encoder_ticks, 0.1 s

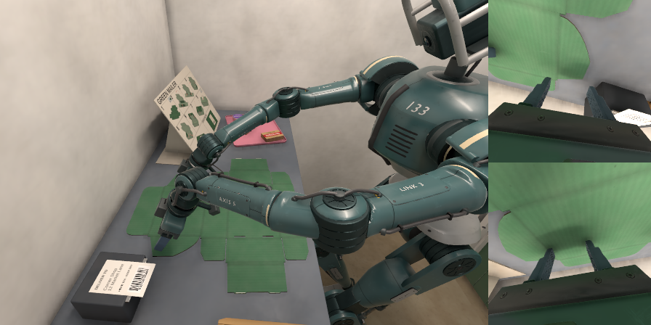R joints 78 5 -96 42 -117 52 -132, 705 -75 18, 53 0 -85, 0 100 0, 60. L joints 83 18 -95 51 76 -55 37, 701 140 62, 46 -8 -88, 4 100 -7, 70. Torso joints 339. Base. Camera 505 595 615, -2 -81 -58, -100 1 2
2935,2107,951,2525,720,2643,550,60,2992,2249,967,2626,2918,1422,2472,70,339,0,0,2048

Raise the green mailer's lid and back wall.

2922,2083,956,2461,733,2619,504,60,2978,2244,964,2611,2914,1438,2474,70,338,0,0,2048
